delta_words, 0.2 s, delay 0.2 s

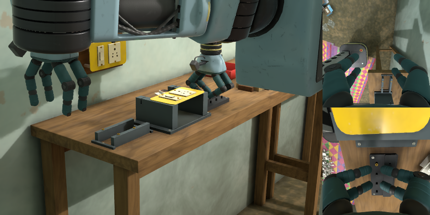R 139 407 1348, 0 100 0, -79 0 62, 14, tips 19 -15 109, 19 15 109, -19 15 109, -19 -15 109. L -193 270 875, 0 100 0, -78 0 62, 75, tips 19 46 131, 19 -45 131, -19 -45 131, -19 45 131. Base. Camera 434, 0 31 95, 100 0 0

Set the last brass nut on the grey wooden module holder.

R left 2 down 14 away 1 tipaway 0 close 1i500500500m500500500r500500500 L open 1t500500500i500500500m500500500r500500500 B500500500
